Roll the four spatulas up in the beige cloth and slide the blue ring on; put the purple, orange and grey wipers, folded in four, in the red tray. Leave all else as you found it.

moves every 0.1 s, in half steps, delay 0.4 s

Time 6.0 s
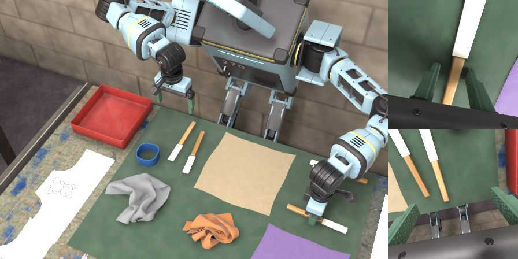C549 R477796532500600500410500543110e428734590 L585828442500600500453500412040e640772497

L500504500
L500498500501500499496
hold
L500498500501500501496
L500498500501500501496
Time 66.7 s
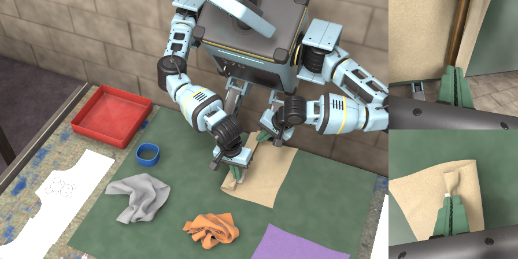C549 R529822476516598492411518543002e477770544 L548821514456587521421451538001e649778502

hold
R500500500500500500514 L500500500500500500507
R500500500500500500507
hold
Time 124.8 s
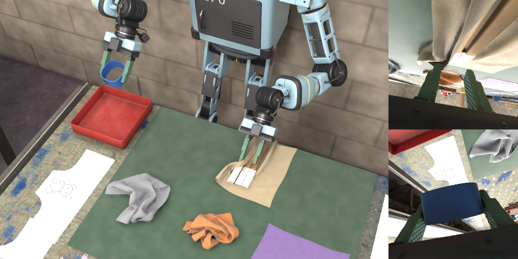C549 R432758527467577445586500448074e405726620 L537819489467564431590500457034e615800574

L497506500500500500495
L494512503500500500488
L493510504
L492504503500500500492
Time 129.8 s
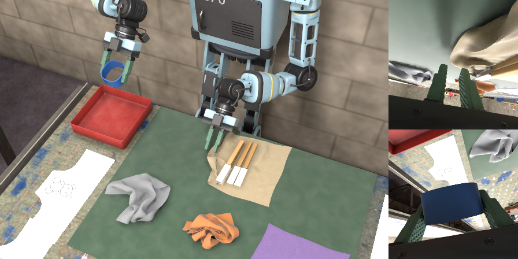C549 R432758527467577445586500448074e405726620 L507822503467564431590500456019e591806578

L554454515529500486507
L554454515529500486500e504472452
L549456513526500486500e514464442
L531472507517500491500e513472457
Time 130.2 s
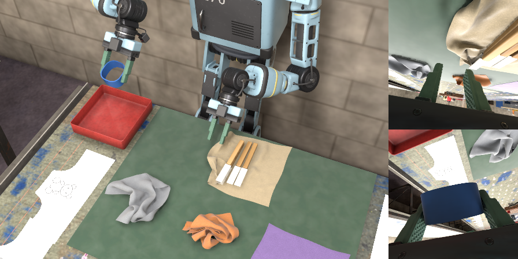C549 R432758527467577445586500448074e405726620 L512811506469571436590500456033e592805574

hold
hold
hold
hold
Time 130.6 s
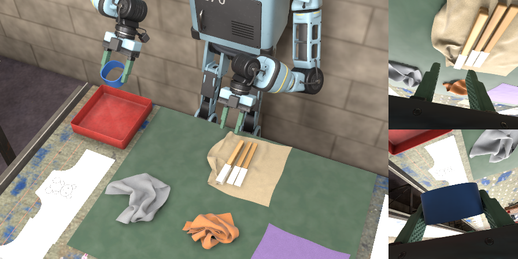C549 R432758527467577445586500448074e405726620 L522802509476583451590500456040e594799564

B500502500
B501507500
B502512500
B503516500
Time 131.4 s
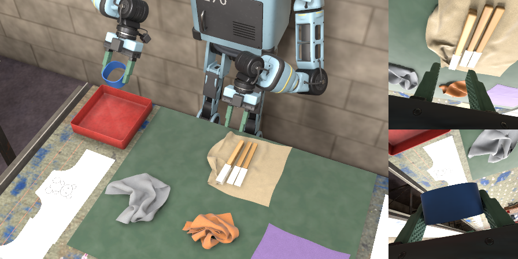C549 R434758526467577445586500448074e407726619 L527800508478587455590500456040e596797560

B505533500
B505535500
B506536500
B506536500
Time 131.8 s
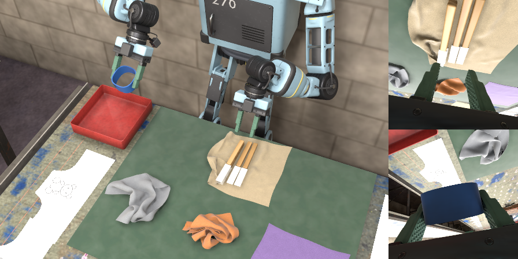C549 R442758520467577445586500448074e416726613 L536800502478587455590500456040e605797554

L500500500 B506537500
B506536500
B505535500
B505533500
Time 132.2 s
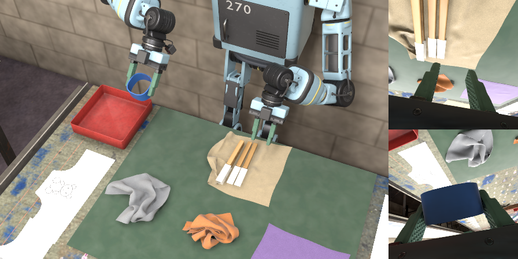C549 R455758511467577445586500448074e429726604 L549800493478587455590500456040e618797545

B505531500
B504528500
B504524500
B503520501
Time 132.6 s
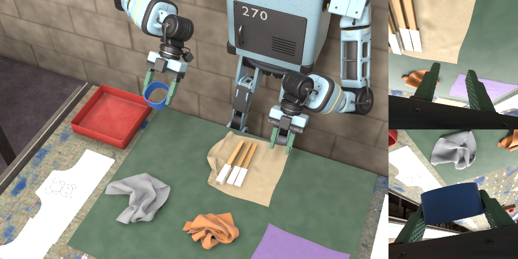C549 R469758502467577445586500448074e442726595 L562800484478587455590500456040e631797536

B503517500
B502513500
B501508500
hold
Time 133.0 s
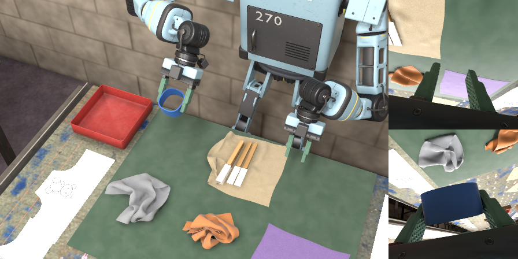C549 R479758494467577445586500448074e453726587 L573800477478587455590500456040e642797529

hold
hold
hold
hold
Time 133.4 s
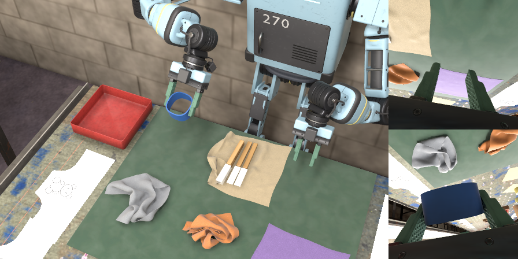C549 R484758491467577445586500448074e458726584 L578800473478587455590500456040e647797525

R496512513504510493500 L494502503503500500500
R491524527509520484500 L488504507506500497500e494492486
R487528532512524481500 L485504510507500496500e495486482
R488528530512524481500 L486504509506500497500e495488485
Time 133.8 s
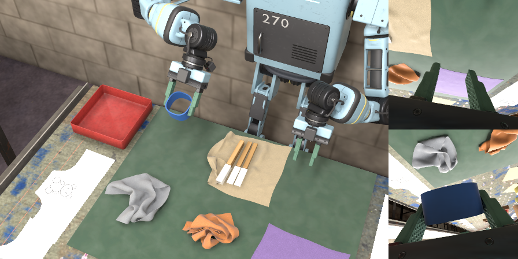C549 R484758491467577445586500448074e457726584 L577800474478587455590500456040e647797525

R491528530511524483500 L488504507506500497500e493490488
R493532531511522483500 L488506507507500496500e491490486
R490526531511522483500 L485502508507500498500e491488486
R490526531512524481500 L486504509507500498500e493490488
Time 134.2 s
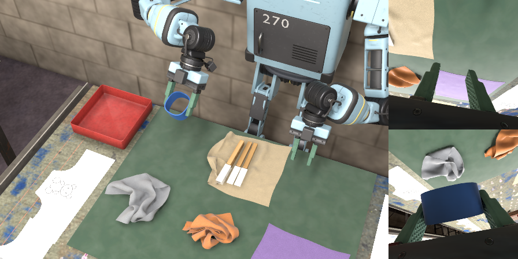C549 R483761495468581452580496440074e457728585 L576800474479588457590500456040e645796523

R491526530512524481500 L486506509506500497500e493490488
R491528530512522484500 L486504509506500497500e491490486
R491526530512522484500 L486502509506500497500e490488488
R493528531512524481500 L486504509506500497500e490490488
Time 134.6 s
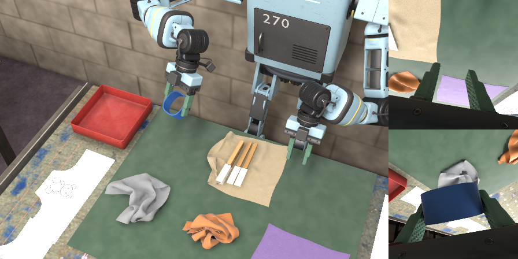C549 R480768503473590466565491425074e456730587 L572801476481591462590500456040e644793520

R494524530509524481500 L486504509507500498500e490488488
R494528530512522481500 L486506509508500497500e488490489
R492524529511522483500 L485502508506500497500e488488489
R491528530511524483500 L488504507506500497500e490488490
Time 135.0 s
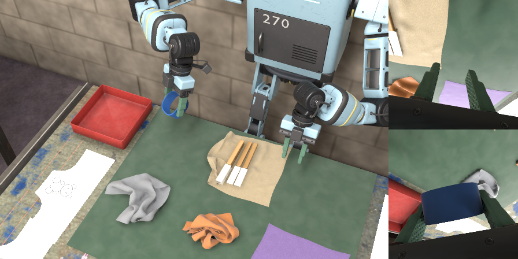C549 R478775509480596479549491414074e454733590 L569802478484593466590500456040e642791517

R491526530512524481500 L488504507506500497500e490488490
R494524530512522481500 L486504509507500498500e488488489
R494526530511522483500 L486504509507500498500e488488489
R494526527511524483500 L486506509506500497497e488488489
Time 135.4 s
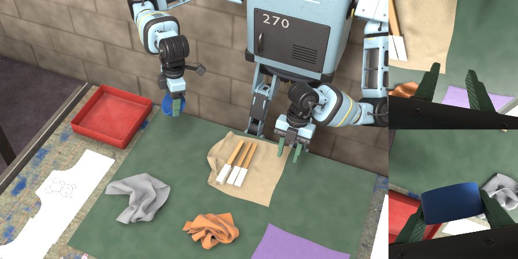C549 R477780516491599489532492406074e453736593 L566803480486594471590500456040e639789515

R494530521505524480500 L478508512507500496497e483484486
R495536517499522480500 L471512517510498495500e475480485
R496538516497520480500 L468512519510498495500e474480487
R495538514495522482500 L468512519510498495500e474478487
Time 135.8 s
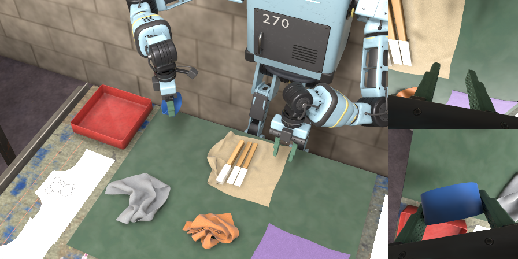C549 R475786523504600498514498401074e451739598 L563804482488596475590500456040e637786513

R495538514497522480500 L468514519513498495500e473478488
R496536513495522479500 L469512518511498497496e473478488
R495538514495522479500 L467514518510500495500e471478490
R495538514497522480500 L468514519510500495500e470478491
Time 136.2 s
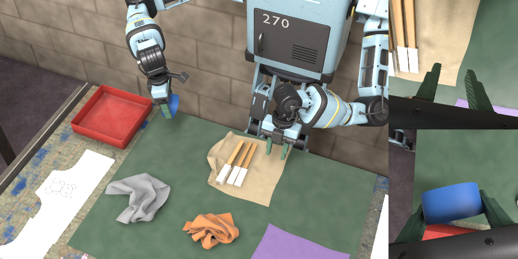C549 R474794527519598497496498400074e449744605 L557806486491598481590500457037e632782510

R495536514495522482500 L468512519510498495500e470478491
R495538514497522480500 L469512518511498497497e467478494
R495538514497522480500 L468514519511498497500e465486503
R495534511495522482500 L468512517510498495500
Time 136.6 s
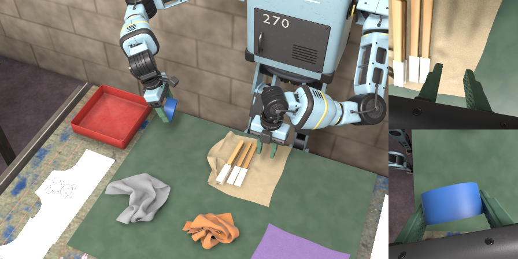C549 R473803530533594490478497402074e448748613 L550810490495599489591500458033e626777507

R496532507497512489500 L479516511
R499528501 L487516502
R503524500 L493518496500498500500
R501524501500500500500 L493518496
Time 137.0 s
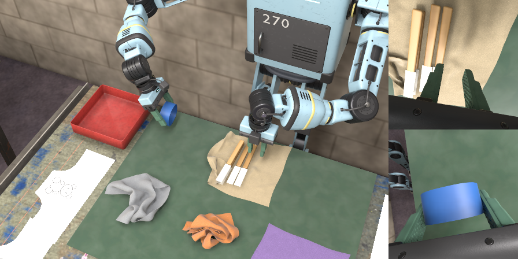C549 R472811533544587481462499408074e448751621 L542812494499600497591500459030e619773506

R500524500 L492518500
R500524500 L492518500
R500514500 L496512499499498501500
hold
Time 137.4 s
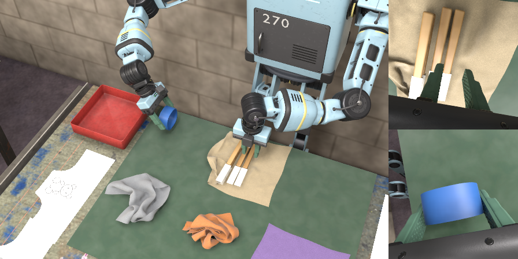C549 R472817534548585477457500410074e449754623 L539816495500600500592500460030e614773508

hold
hold
R499502501 L500512500501502499496
L501522499
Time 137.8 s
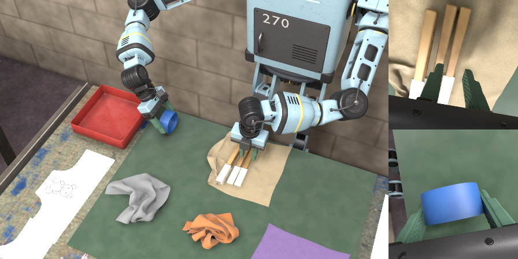C549 R472822534548585477457500410074e449756622 L537820495500600500592500461030e613774509

R500504500 L501526499500502500497
L503524497
R500504500 L501518499
L500512500
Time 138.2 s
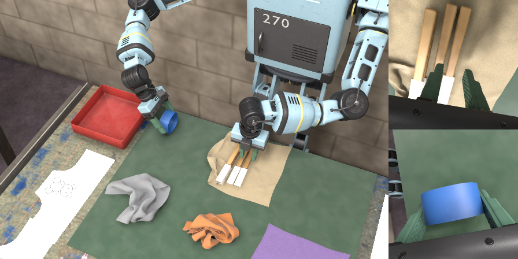C549 R472822534548585477457500410074e449756622 L537820495500600500592500461026e613774509

R500502500 L500510500
R500504500 L500510500
L500514500
L500518500
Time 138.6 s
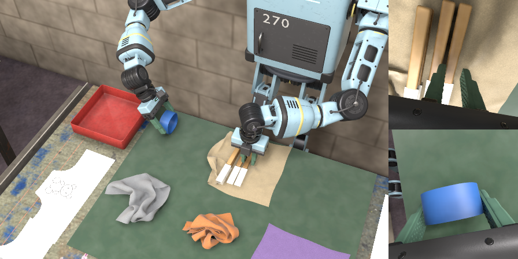C549 R472823534548585477457500410074e449756622 L538826494500600500592500460023e613776510

R499502499 L501518501
hold
hold
hold
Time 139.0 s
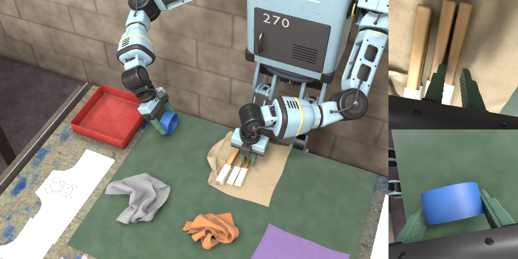C549 R472823534548585477457500410074e450757622 L538826494499600500592500460023e614776510

hold
hold
R497498497
R496496496
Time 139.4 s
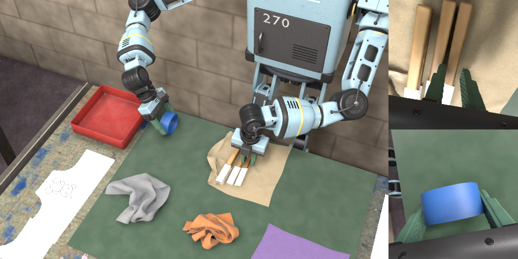C549 R472824534548585477457500410074e450757622 L538826494499600500592501460022e614776510

hold
hold
hold
R499500499500500500509 L501506501
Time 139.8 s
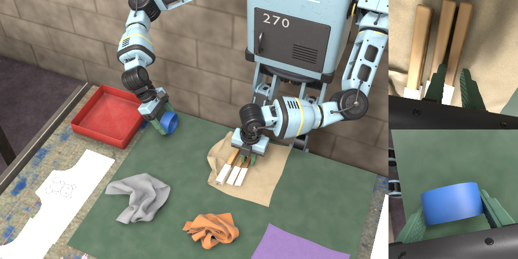C549 R472824534548585477457500410074e450757622 L538826494499600500592501460022e614776510

R499500499500500500514 L501498501
R499498499500500500512 L500496500
R500496500500500500513
hold
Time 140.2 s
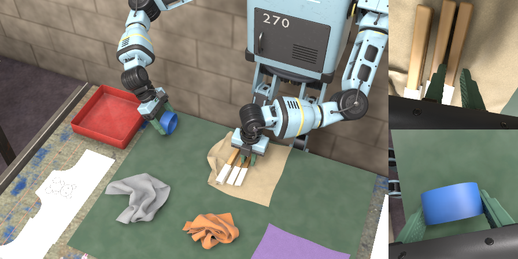C549 R471823534548585477457500410074e450757622 L538826494499600500592501460022e614776510

R500502500
hold
R499498501
R492480506
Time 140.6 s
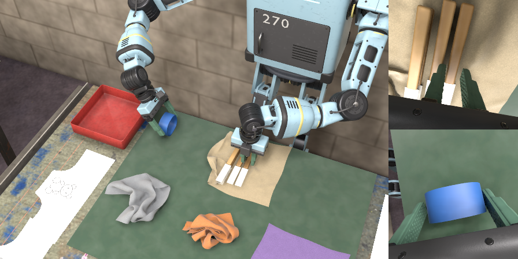C549 R471823534548585477457500410091e449757622 L538825494500600500592500460023e614776510

R483458509
R480450509
R480450509
R480450509
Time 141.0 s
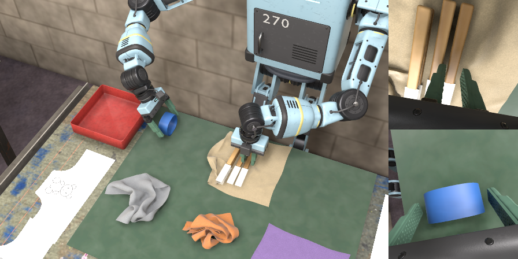C549 R471823534548585477457500410100e449756622 L538825494500600500592500460023e614776510

R480452509
R489472506
R497494503
hold
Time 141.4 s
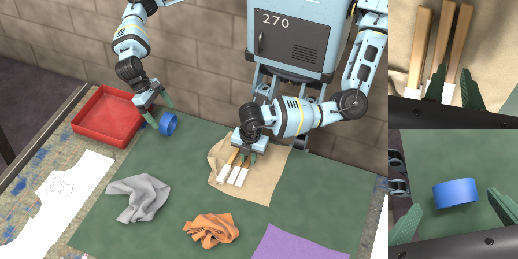C549 R467812536548585477457500410100e448752625 L538825494500600500592500460023e614775510

hold
hold
hold
hold
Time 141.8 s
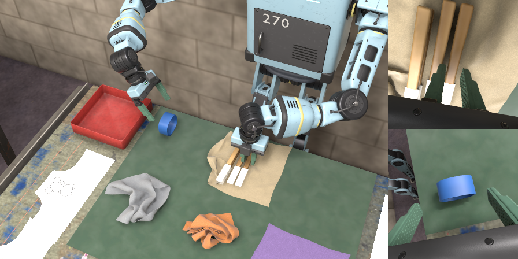C549 R464806537548585477457500410100e447749627 L538825494500600500592500460023e614776510

R501502501
hold
R501502501
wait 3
L497502500
L497504500
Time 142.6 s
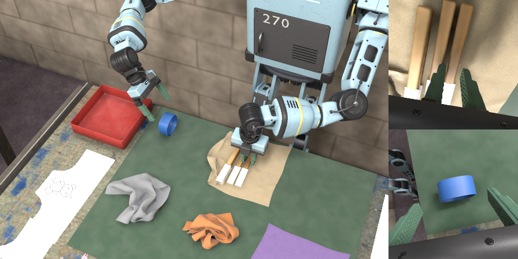C549 R465806537548585477457500410100e447750627 L538825494500600500592500460023e614776510

L499506501
L497506503
hold
L494504503
L494502503
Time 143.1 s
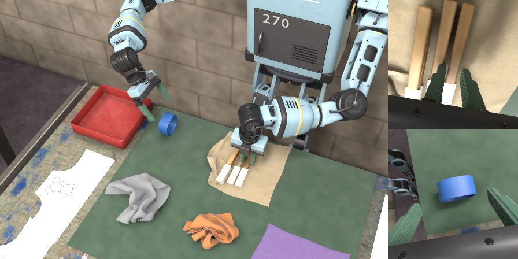C549 R465806538548585477457500410100e447750627 L537826494500600500592500460023e613775510

L496500504
L499496501
L503496500
L506498497
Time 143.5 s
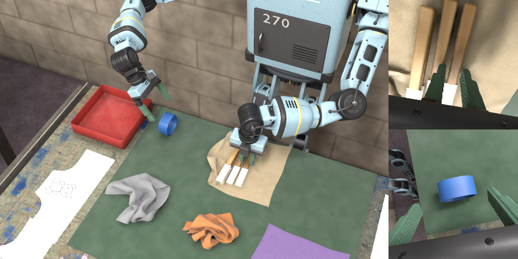C549 R465806538548585477457500410100e447750627 L537826495500600500592500460023e613775510

L508500497
L507500496
L506504497
L501508499
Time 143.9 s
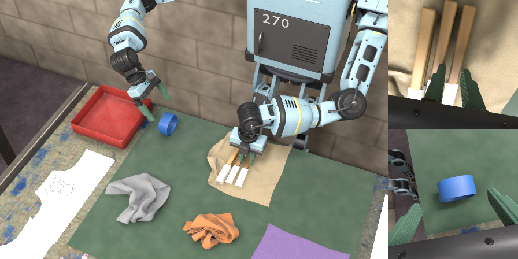C549 R465806538548585477457500410100e447750627 L537825495500600500592500460023e612775510

L500508500
L500508500
hold
hold
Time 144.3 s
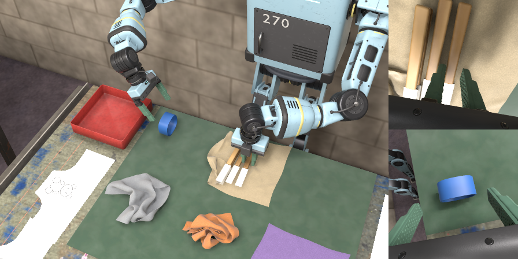C549 R465806537548585477457500410100e447750627 L538826494500600500592500460023e614776510

hold
L507496498500500500511
L513494495500500500522
L514494494
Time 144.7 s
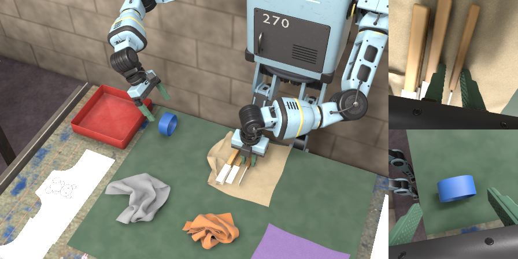C549 R465806538548585477457500410100e447750627 L538827494500600500592500460023e614776510

L511494494
L511496494
L511498494
L510500495
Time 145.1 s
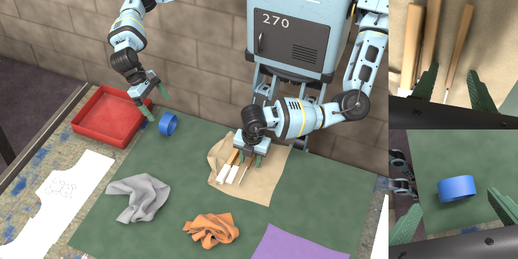C549 R465806538548585477457500410100e447750627 L540826493500600500592500460045e615776510

L510500495
L510500495
L510500495
L507500498
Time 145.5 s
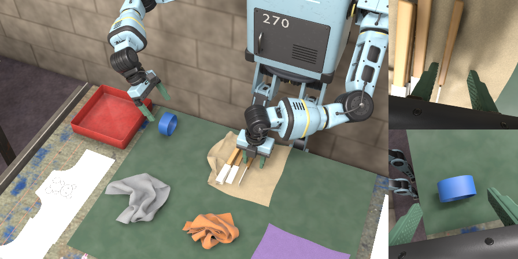C549 R465806538548585477457500410100e447750627 L542825492500600500592500460045e618776509

hold
hold
hold
L507502537500500500495
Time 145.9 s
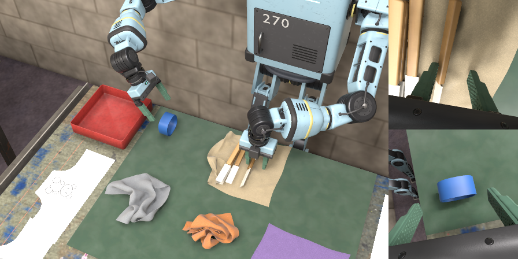C549 R465806538548585477457500410100e447750627 L544825491500600500592500460045e620776508

L517504570500498500492
R500500500 L522506573
L522506559
L520508552
L520508546
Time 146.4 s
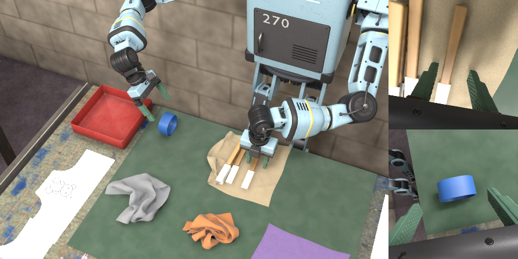C549 R465806537548585477457500410100e447750627 L545825494500600500592500460044e621777509

L514506529
L505502510500500500497
hold
hold
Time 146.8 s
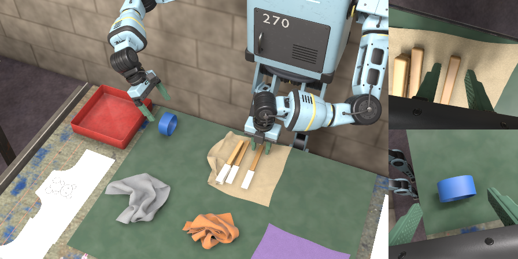C549 R465806537548585477457500410100e447750627 L549827508500600499592500461037e627783511

hold
hold
L499500501500500500493
L497500500
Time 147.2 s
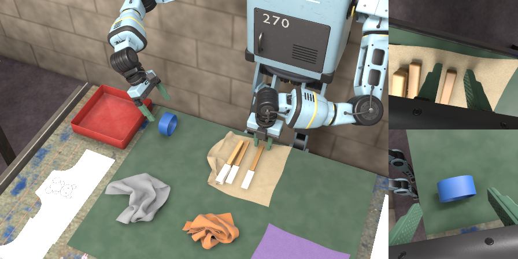C549 R465806537548585477457500410100e447750627 L551828512500600499592500461034e628784512

L499500499501500499493
L499500499
hold
hold
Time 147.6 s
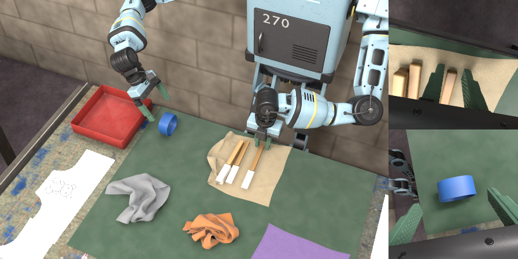C549 R465806537548585477457500410100e447750627 L551828512500600499592500461027e628784512

L500500500499500501492
hold
L500502500500500500493
hold
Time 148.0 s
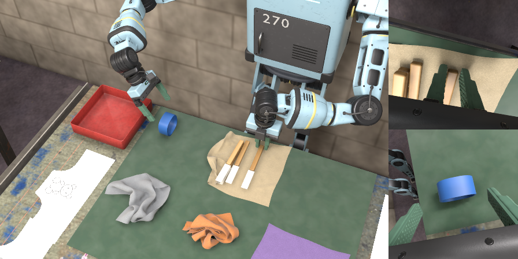C549 R465806537548585477457500410100e447750627 L551828512501600500592500461020e627784512

hold
hold
L500492500
L499484501
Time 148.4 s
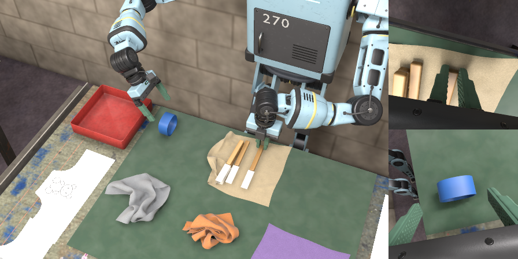C549 R465806537548585477457500410100e447750627 L551828512500600500592500461015e628784512

L496482502
L496484502e495488490
L487488505e488484489
L480496509500502500500e481486494
L476500511
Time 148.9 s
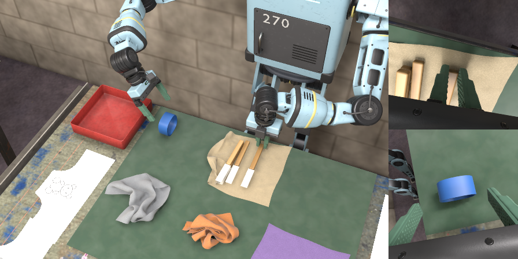C549 R465806537548585477457500410100e447750627 L551826512500600500592500461015e627784512

L476500511
L478500512
L478500509
L476500511
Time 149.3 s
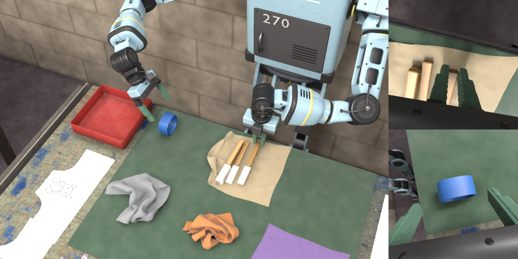C549 R465806537548585477457500410100e447750627 L547824514500600500592500460015e625781510

L479500511
L488498507
L496498502
hold
